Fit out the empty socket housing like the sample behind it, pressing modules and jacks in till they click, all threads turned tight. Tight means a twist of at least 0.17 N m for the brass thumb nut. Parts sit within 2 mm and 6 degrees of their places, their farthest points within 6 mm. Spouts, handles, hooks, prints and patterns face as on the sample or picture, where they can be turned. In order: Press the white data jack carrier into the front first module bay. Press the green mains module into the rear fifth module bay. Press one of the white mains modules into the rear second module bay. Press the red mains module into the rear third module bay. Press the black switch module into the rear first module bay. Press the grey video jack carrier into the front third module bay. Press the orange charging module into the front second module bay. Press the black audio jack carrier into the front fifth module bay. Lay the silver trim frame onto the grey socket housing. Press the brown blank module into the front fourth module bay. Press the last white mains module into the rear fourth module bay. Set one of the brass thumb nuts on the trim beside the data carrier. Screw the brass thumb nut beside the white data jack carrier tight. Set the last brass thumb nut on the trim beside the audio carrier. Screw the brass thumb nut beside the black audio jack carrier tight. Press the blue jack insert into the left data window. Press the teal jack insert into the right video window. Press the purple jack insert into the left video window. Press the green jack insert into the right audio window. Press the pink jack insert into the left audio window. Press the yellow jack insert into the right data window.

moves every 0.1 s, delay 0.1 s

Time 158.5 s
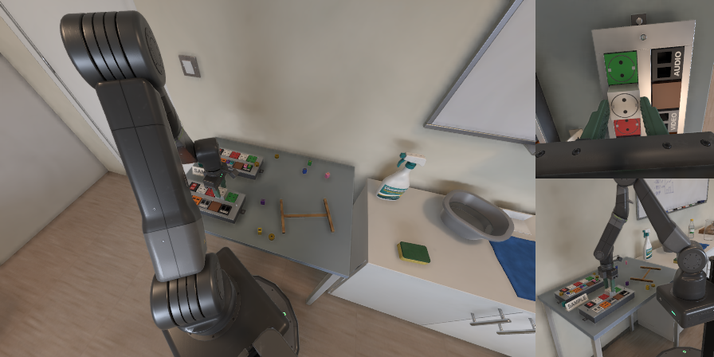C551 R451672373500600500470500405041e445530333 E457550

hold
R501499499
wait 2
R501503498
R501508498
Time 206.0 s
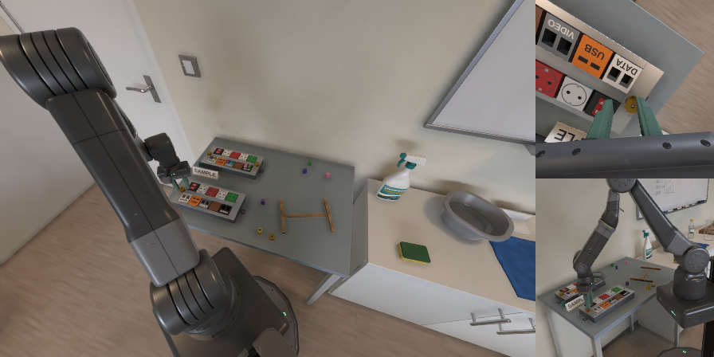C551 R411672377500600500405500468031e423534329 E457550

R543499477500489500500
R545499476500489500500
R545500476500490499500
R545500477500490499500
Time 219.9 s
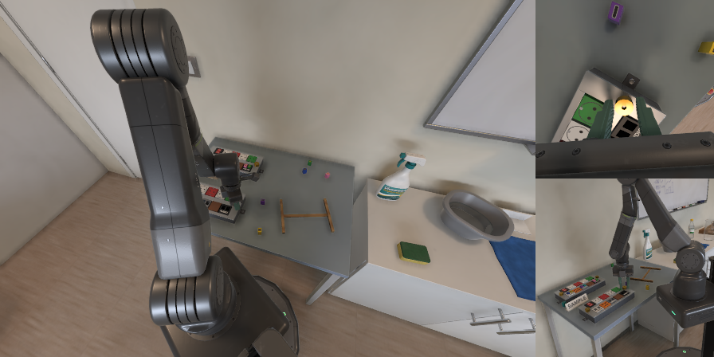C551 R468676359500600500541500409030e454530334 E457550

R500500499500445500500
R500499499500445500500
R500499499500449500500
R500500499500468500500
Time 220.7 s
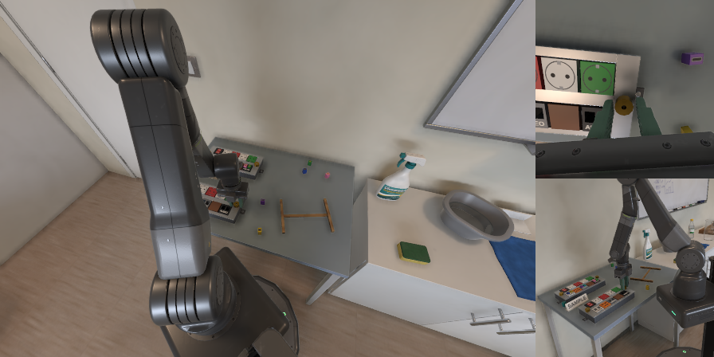C551 R468676359500600500599500487030e454530334 E457550

R500499499500500500500
hold
hold
hold
R500499499500523500495
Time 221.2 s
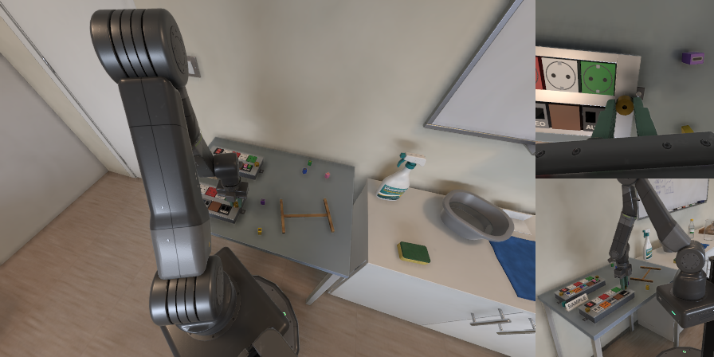C551 R468676359500600500599500487023e454530334 E457550

R500499499500546500500
R500499499500554500500
R500499499500555500500
R500499499500555500500
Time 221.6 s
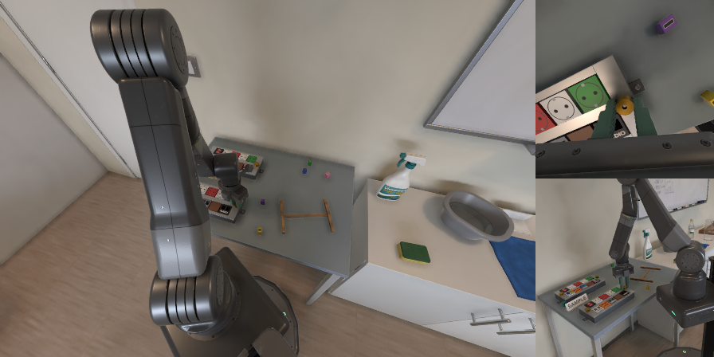C551 R468676359500600500564500423023e454530334 E457550

R501499499500553500500
R501499499500540500500
R501499499500526500500
R501499499500519500500
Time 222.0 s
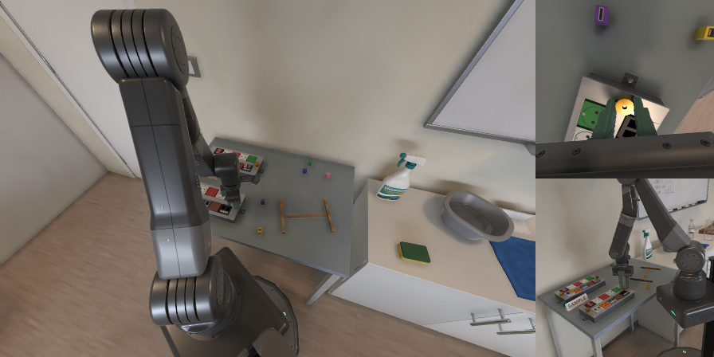C551 R468676360500600500508500400023e455530334 E457550

R501499498500518500500
R501499498500518500500
R501499498500521499500
R501499498500533499500
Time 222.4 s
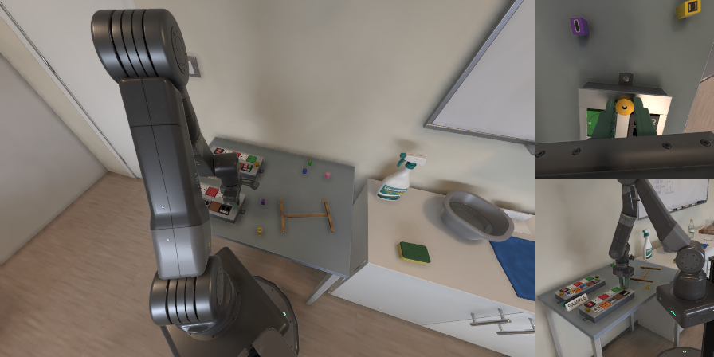C551 R468676360500600500484500401023e455530334 E457550

R501499498500547500500
R501499498500554500500
R501499498500555500500
R500499498500555500500
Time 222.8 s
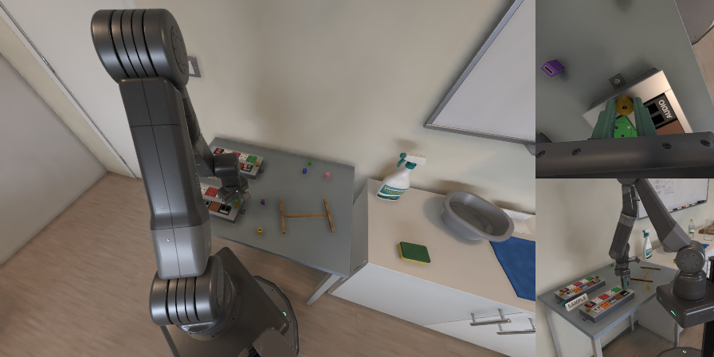C551 R468676360500600500424500435023e454530334 E457550

R500499498500555500500
R500499498500555500500
R500499498500555500500
R500499498500555500500
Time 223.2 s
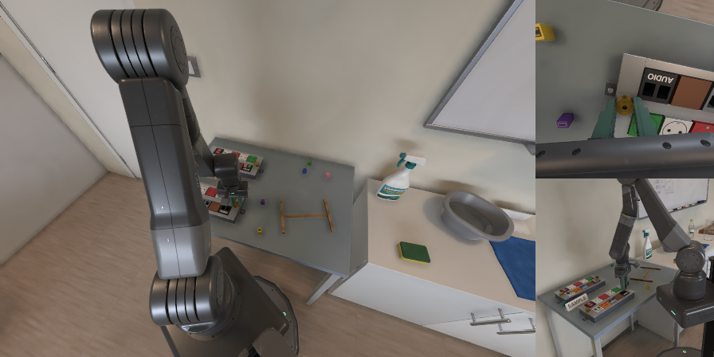C551 R468676360500600500401500512023e454530334 E457550

R500499498500555500500
R500499498500555500500
R500499498500555500500
R500499498500555500500
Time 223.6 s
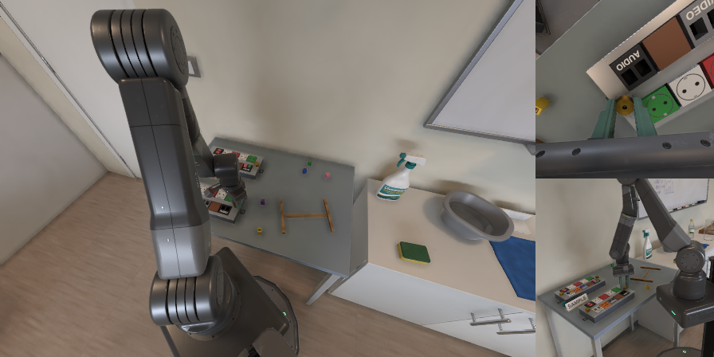C551 R468676360500600500451500587023e454530334 E457550

R500499498500555500500
R500499498500555500500
R499499499500552500500
R499499499500540500500
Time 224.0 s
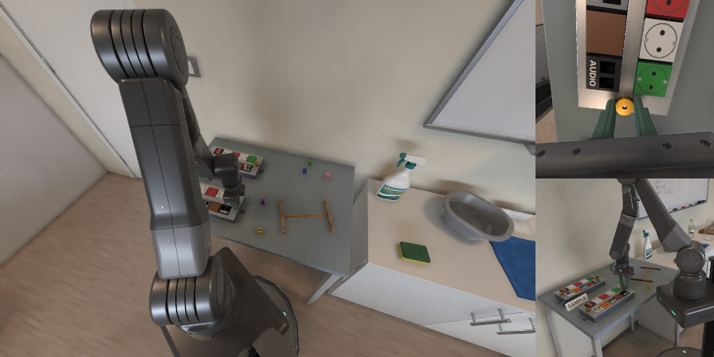C551 R468676360500600500529500596023e454530334 E457550

R500499499500526500500
R500499499500519500500
R500499499500518500500
R500499499500518500500
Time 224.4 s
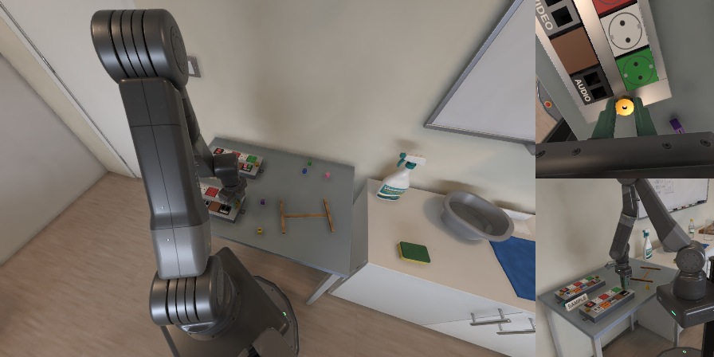C551 R468676360500600500560500580023e454530334 E457550

R500499499500521500500
R500499499500533500500
R500499499500543500510
R500499499500531500507
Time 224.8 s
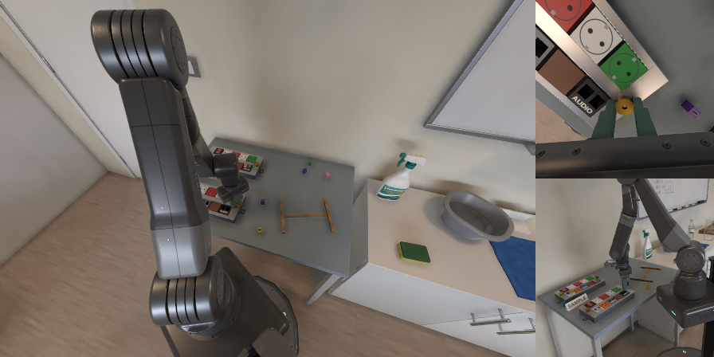C551 R468677359500600500590500544023e454530334 E457550

hold
hold
R500499499500500500500
hold
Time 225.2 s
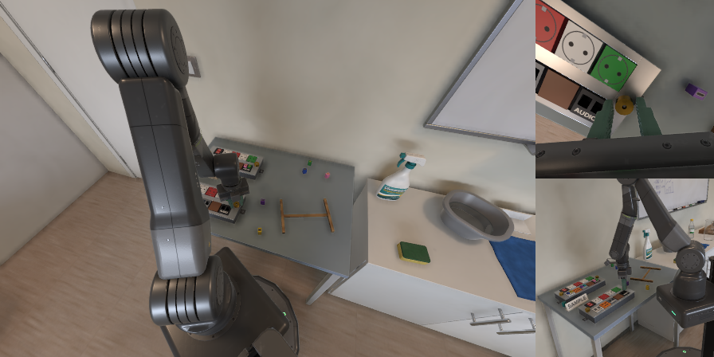C551 R468676359500600500594500534030e454530334 E457550

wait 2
R500500499500477500500
R500499499500454500500
R499499499500445500500
R499499499500445500500
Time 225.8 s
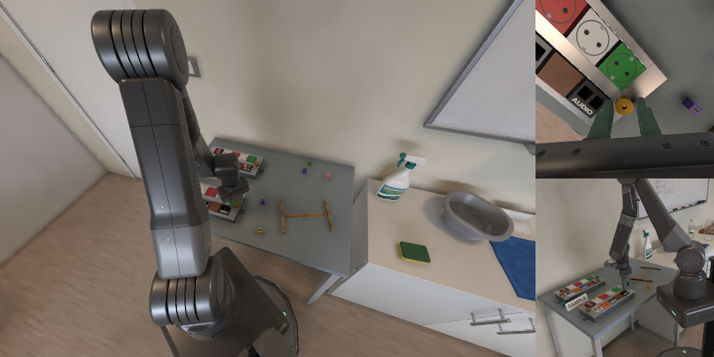C551 R468676359500600500577500563030e454530334 E457550

R500500499500445500500
R500500499500445500500
R500499499500445501500
R500499499500445501500
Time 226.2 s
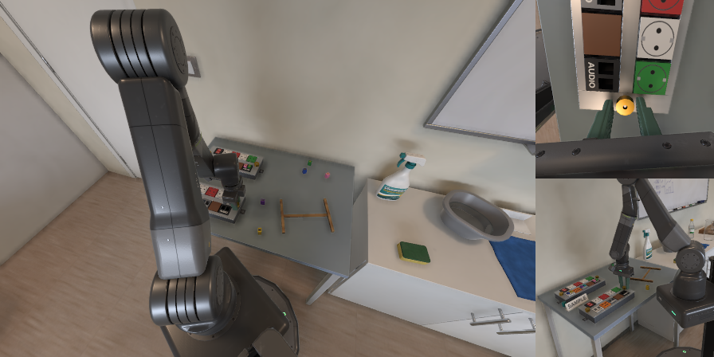C551 R468676359501600500506500600030e454530334 E457550

R500499500500445500500
R499500499500445500500
R499500499500445500500
R500499499500445500500
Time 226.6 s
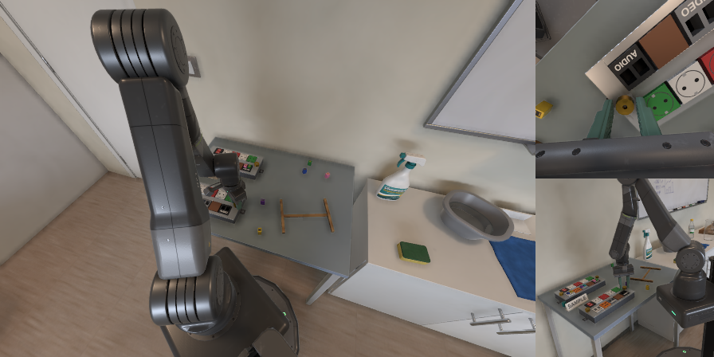C551 R468676360500600500430500572030e454530334 E457550

R500499499500445500500
R500499499500445500500
R500500499500445500500
R499500499500445500500
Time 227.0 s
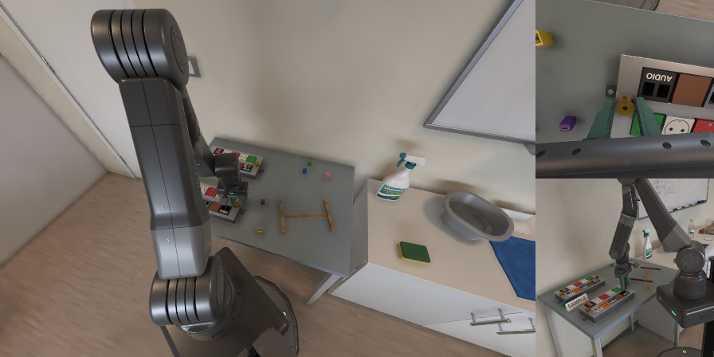C551 R468676359500600500400500497030e454530334 E457550

R499500499500445500500
R500499499500444500500
R500499499500444500500
R500499500500445500500
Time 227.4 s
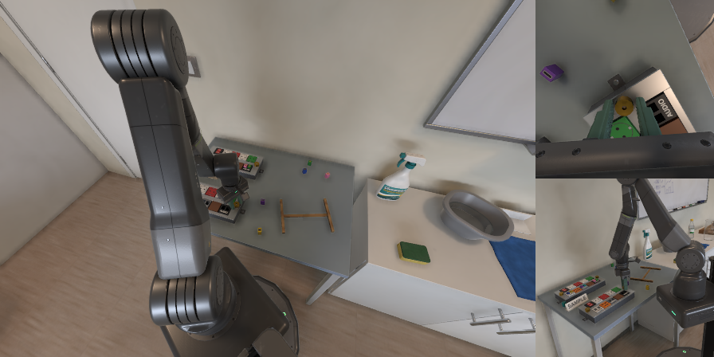C551 R468676359500600499435500424030e454530334 E457550

R500499499500445500500
R500500499500445500500
R500500499500445501500
R500499499500445501500
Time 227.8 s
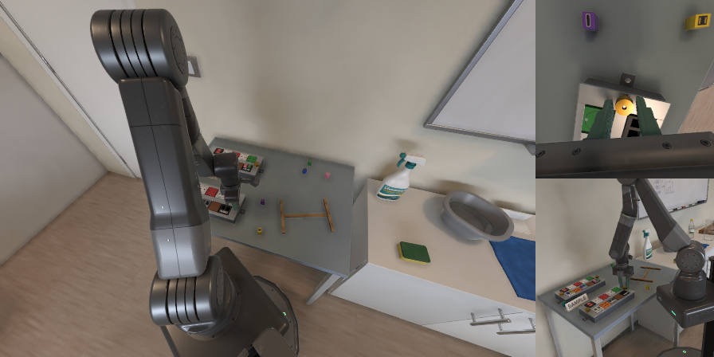C551 R468676360500600499512499401030e454530334 E457550

R500499499501445500500
R499499499501445500500
R499499499500445500500
R500500499500449500500
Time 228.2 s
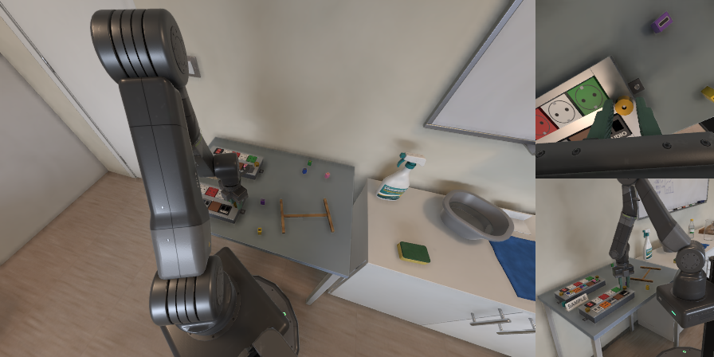C551 R468676360500600500581500442030e454530334 E457550

R500500499500468500500
hold
R500499500500498500500
R500499499500500500489
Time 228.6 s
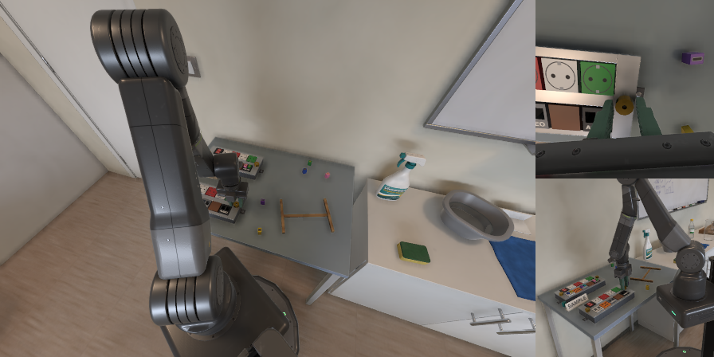C551 R468676359500600500599500487030e454530334 E457550

hold
hold
hold
hold
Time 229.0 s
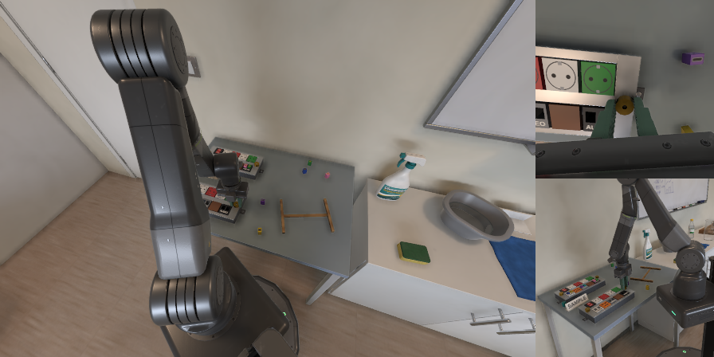C551 R468676360500600500599500487024e454530334 E457550

hold
R500500499500523500494
R500500499500546500500
R500500499500554500500
R500500499500555500500
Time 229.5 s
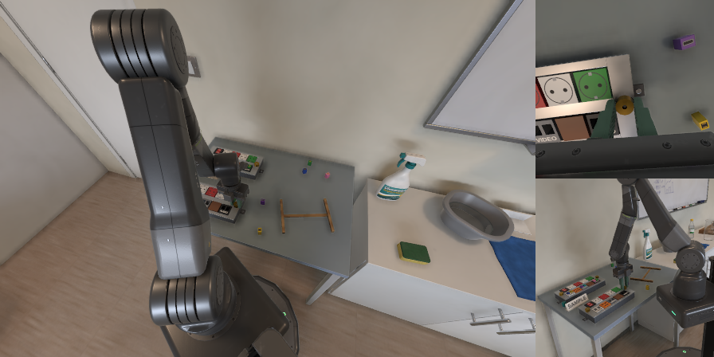C551 R468676360500600500589500455023e454530334 E457550

R500500499500555500500
R500500499500555500500
R500500499500555499500
R500500499500555499500
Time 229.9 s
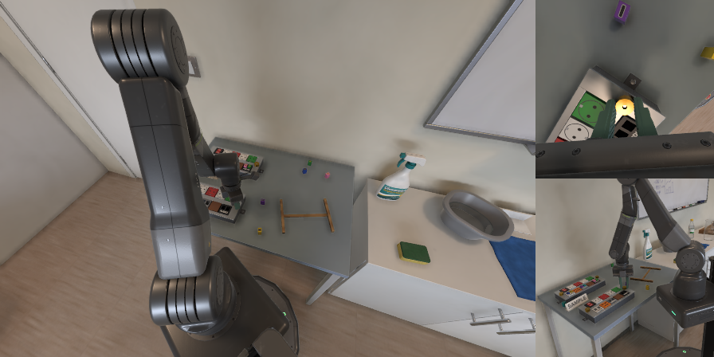C551 R468676360500600500528500404023e454530334 E457550

R500500499500555500500
R500500499500555500500
R500500499500555500500
R500500499500555500500
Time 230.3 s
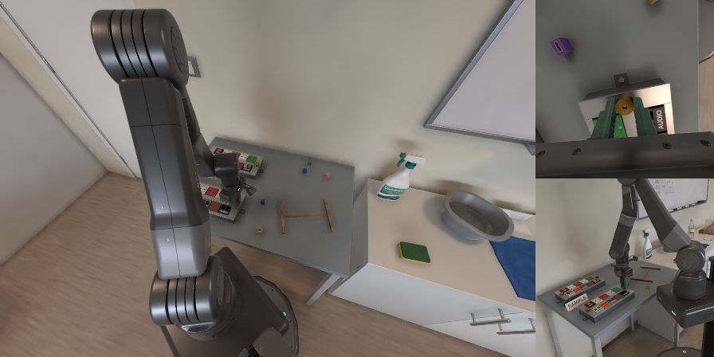C551 R468676360500600500448500415023e454530334 E457550

R500500499500555500500
R500500499500555500500
R500500499500555500500
R500500499500555500500
